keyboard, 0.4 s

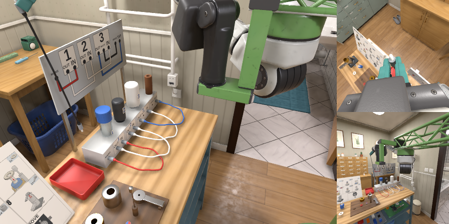R -361 121 637, -62 70 -35, -49 0 87, 14. Base. Camera 712, 0 58 81, 100 0 0

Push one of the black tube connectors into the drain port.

> r1 x14
